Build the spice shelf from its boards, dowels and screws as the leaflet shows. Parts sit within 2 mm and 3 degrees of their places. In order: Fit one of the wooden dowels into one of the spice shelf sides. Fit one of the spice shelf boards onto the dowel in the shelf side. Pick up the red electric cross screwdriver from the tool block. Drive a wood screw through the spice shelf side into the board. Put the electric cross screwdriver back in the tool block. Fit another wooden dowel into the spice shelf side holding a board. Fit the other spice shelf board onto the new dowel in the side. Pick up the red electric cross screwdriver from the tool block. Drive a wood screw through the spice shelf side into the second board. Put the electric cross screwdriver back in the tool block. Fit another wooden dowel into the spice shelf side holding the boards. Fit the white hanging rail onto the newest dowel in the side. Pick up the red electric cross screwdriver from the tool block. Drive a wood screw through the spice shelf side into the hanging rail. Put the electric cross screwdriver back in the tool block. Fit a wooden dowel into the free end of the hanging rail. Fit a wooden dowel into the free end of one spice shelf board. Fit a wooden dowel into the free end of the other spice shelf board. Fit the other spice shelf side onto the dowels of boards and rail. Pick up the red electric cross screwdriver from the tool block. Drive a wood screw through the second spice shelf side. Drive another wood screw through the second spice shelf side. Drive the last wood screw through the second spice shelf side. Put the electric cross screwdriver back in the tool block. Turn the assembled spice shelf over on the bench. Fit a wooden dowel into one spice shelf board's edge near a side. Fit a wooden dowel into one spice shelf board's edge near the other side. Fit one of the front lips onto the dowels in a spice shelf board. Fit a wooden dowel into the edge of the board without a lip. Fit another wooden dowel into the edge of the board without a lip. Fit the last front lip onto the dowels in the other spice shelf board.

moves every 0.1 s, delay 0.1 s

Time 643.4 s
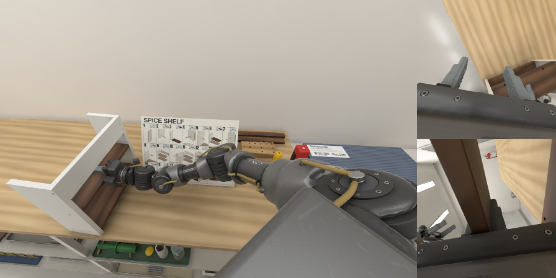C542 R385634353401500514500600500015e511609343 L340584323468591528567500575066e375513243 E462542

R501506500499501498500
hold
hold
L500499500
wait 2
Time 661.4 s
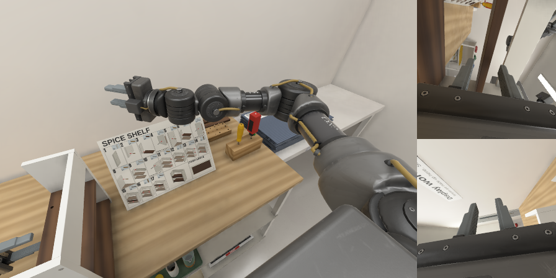C542 R436560366407502537502600499032e564563355 L384633299592500538500400500045e348587218 E475542

E605500
E575500
hold
hold
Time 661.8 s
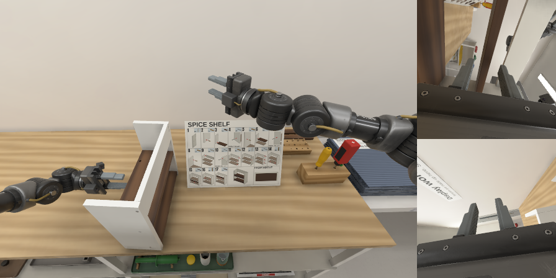C542 R504560380433502575501600499032e614563312 L428633342600500493500400500045e359587286 E501542

hold
hold
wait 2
L500500500
L503500500
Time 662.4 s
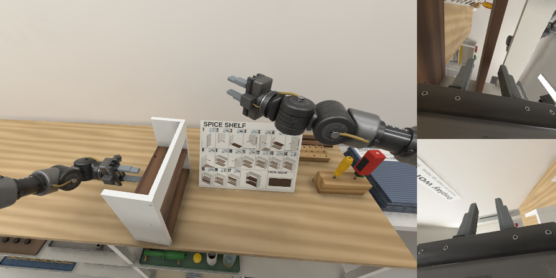C542 R514560379438502579501600499032e619563304 L435633347599500486500400500045e363587294 E505542

L508501499
L516501498
L525500497
L531499496
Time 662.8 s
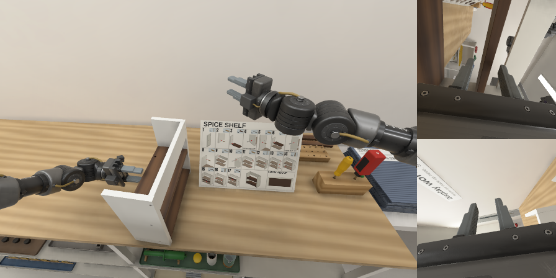C542 R514560379438502579501600499032e619563304 L440634346599500486500400500045e364588295 E505542

L531500495
L529500495
L528500496
L523500497
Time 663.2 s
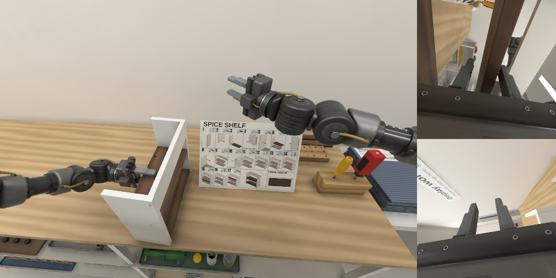C542 R514560379438502579501600499032e619563304 L452634344599500486500400500045e366588297 E505542

L516500498
L509500499
hold
hold
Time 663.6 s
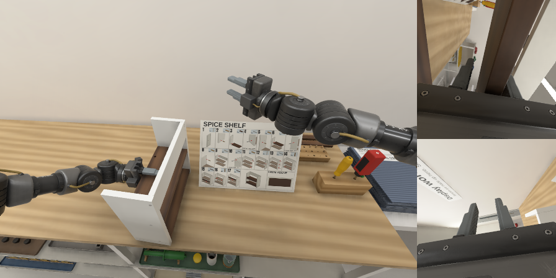C542 R514560379438502579501600499032e619563304 L458634344599500486500400500045e368589299 E505542

L500499499500500501460
L500499500500500501460
L500500500500500500460
hold
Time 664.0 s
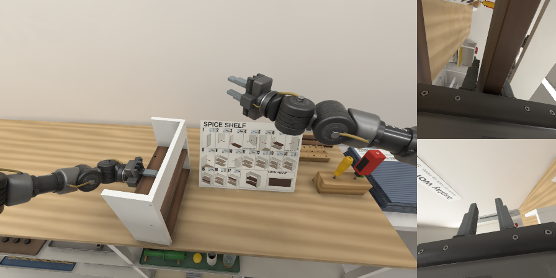C542 R514560379438502579501600499032e619563304 L458634344599501486501400500019e368588299 E505542

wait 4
L500498499
L500495499
L500487499
L500477496
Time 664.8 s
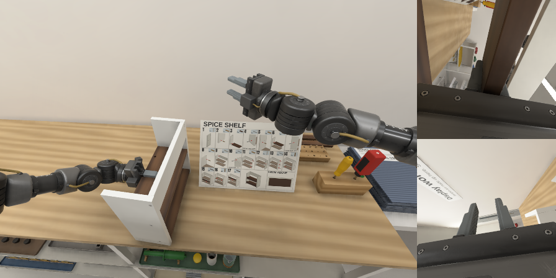C542 R514560379438502579501600499032e619563304 L458633343599500486500400500015e367588299 E505542

L499463488
L499454476e480473487
L498454466e477473481
L498458462
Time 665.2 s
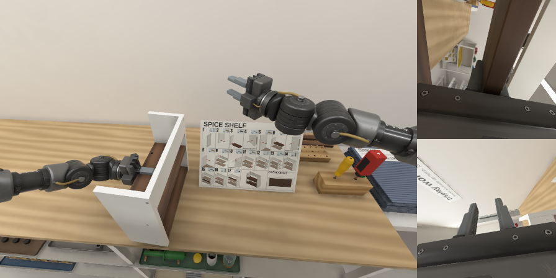C542 R514561379438502579501600498032e619563304 L458621337599502488502400501015e359577293 E505542

L498468467
L498475477
L499485489
hold
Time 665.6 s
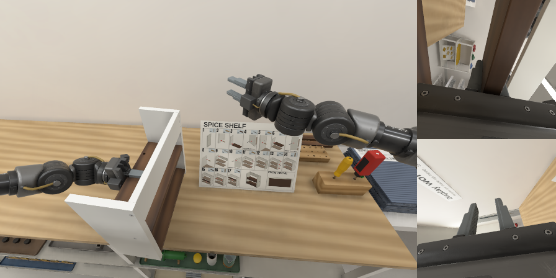C542 R514561379438502579501600499032e619563304 L457611326599502487502400500015e353572286 E505542

hold
hold
L501495498
hold
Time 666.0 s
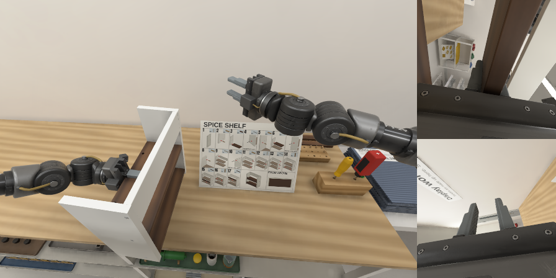C542 R514561379438502579501600498032e619563304 L457611326599501486501400500015e353572286 E505542

B496500499
B485500496
B470500492
B457501488
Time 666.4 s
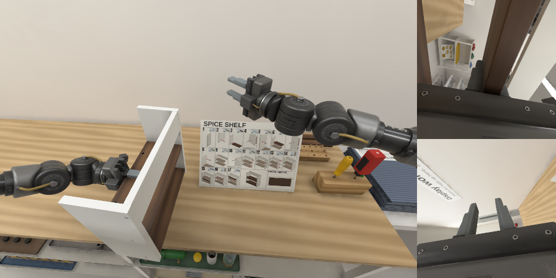C542 R514561378438502579501600498032e619563302 L457611326599501486501400500015e353572284 E505542

L501493489 B449501485
B445501485
B447501487
B452501488
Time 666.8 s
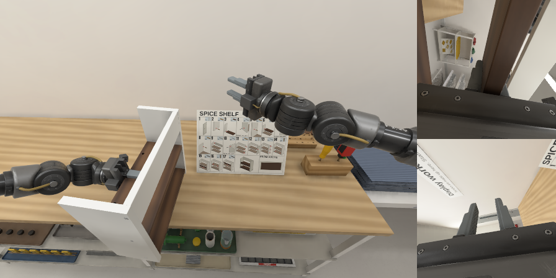C542 R514560379438501579501600499032e619563305 L457610326599501486501400500015e353572287 E505542

B465501491
B480500496
hold
hold
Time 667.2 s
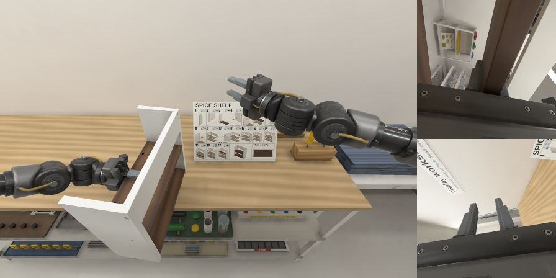C542 R514560379438502579501600499032e619563305 L457610326599501486501400500015e353572288 E505542

hold
L501496499500501498500
L501495496
hold
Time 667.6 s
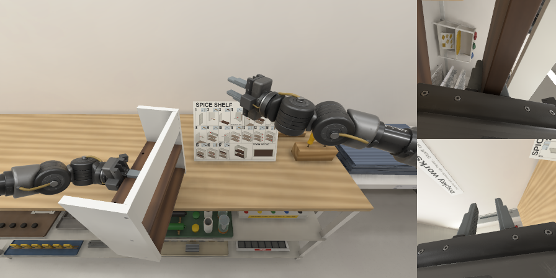C542 R514561379438502579501600498032e619563303 L457611326599500486500400500015e353572286 E505542

L501496498500499499500
hold
hold
hold
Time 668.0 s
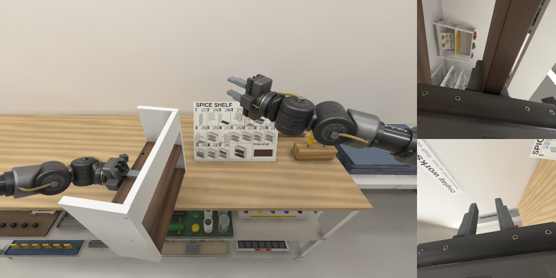C542 R514561379438502579501600498032e619563304 L457611326599501486501400500015e353573286 E505542

hold
L501496498
hold
hold
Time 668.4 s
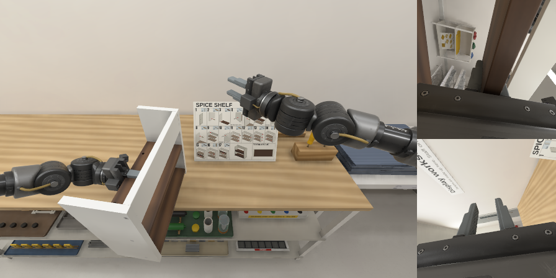C542 R514561379438502579501600499032e619563304 L457611326599501486501400500015e353573286 E505542

hold
hold
hold
L502498499500499499500
L505500502500496500500
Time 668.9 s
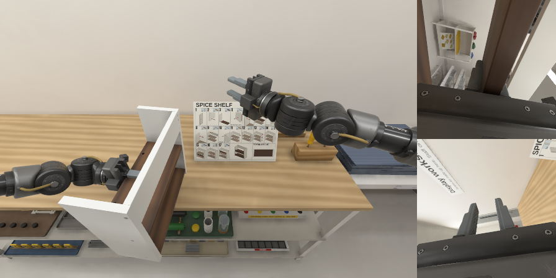C542 R514561379438502579501600498032e619563304 L457611326599501486501400500015e353573286 E505542

L512504509500491500500
L518506515500485500500
L525508520500480499500
L529507524500477499500
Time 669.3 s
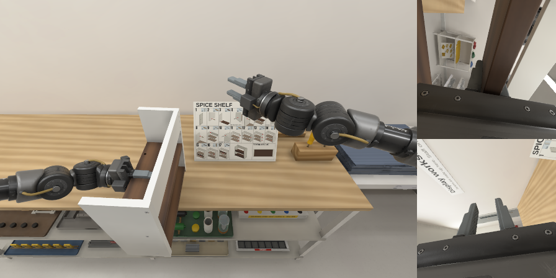C542 R514561379438502579501600499032e619563304 L461614330600502500502400500015e354575286 E505542

L531506526501475499500
L530505526501475499500
L529504524501476498500e524530516
L528503524500476498500
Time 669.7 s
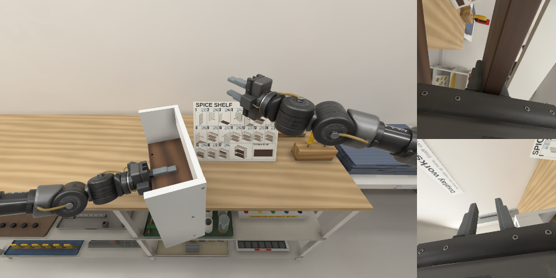C542 R514561379438502579501600498032e619563304 L474619343591503541503400500015e361589291 E505542

L529502524501476498500
L530502525501475498500
L530502524501475498500
L529503524500475498500
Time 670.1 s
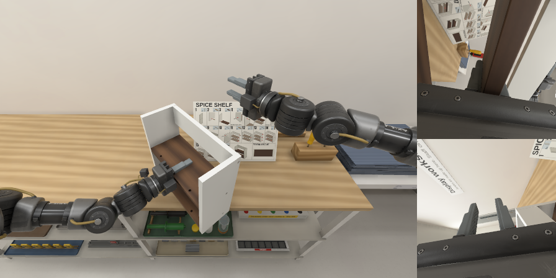C542 R514561379438502579501600498032e619563304 L484621352573502569503400500015e374602295 E505542

L528503522501476497500
L526504520501477497500e576545498
L524508517501479498500e576536495
L522511514501481498500e570530487
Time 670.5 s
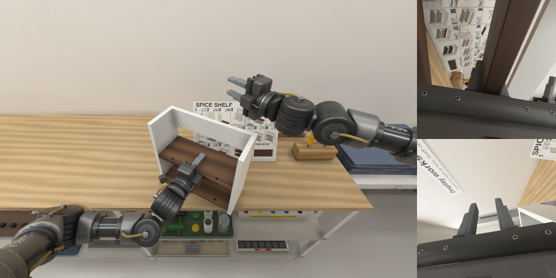C542 R514561379438502579501600498032e619563304 L494625363542502591502400501015e402624296 E505542

L516515509501487499500e550524481
L510516503501494499500
L503512499
L501506498
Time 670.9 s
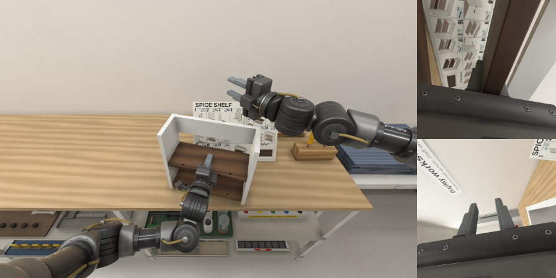C542 R513561379438502579501600498032e618563304 L499634368522502598501400501015e424635289 E505542

L501504498501500501500
L501505499
hold
hold
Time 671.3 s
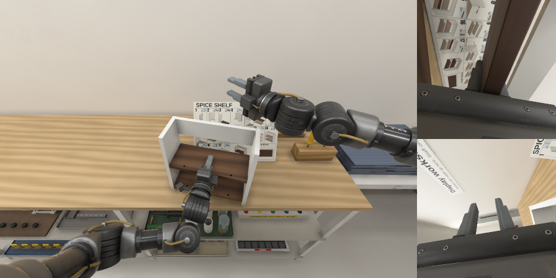C542 R514561379438502579501600499032e619563305 L500634369522500597500400500015e425635290 E505542

hold
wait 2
L500504499
hold
L499506499501500502517
